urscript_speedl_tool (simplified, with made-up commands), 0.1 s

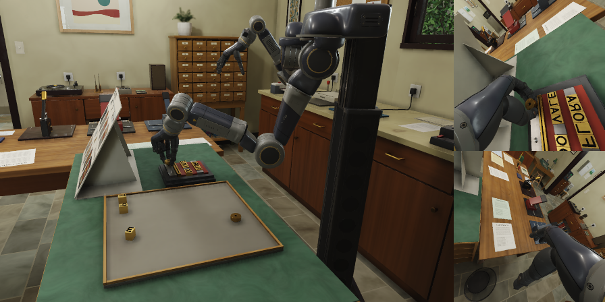R 20 135 1558, 0 100 0, -96 0 29, 96, tips 15 -12 123, 21 106 124, 4 106 125, -13 107 122, -28 104 102. L -193 397 1064, -1 100 0, 60 1 -80, 18, tips 16 -29 124, 24 -61 125, 5 -64 125, -10 -43 56, -22 -42 51. Base. Camera 446, 1 32 95, 100 -2 0

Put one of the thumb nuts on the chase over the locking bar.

right: speedl(in_tool([0.000, 0.000, 0.000, 0.00, 0.00, 0.00]), a=5)
right: rq_move(0)
right: set_thumb([0.000, 0.000, 0.000])
right: set_index([0.000, 0.000, 0.000])
right: set_middle([0.000, 0.000, 0.000])
right: set_ring([0.000, 0.000, 0.000])
right: set_little([0.000, 0.000, 0.000])
left: speedl(in_tool([0.000, 0.000, -0.025, 0.00, 0.00, 0.00]), a=5)
left: rq_move(247)
left: set_thumb([0.000, 0.000, 0.000])
left: set_index([0.000, 0.000, 0.000])
left: set_middle([0.000, 0.000, 0.000])
left: set_ring([0.000, 0.000, 0.000])
left: set_little([0.000, 0.000, 0.000])
set_base([0.000, 0.000, 0.00])
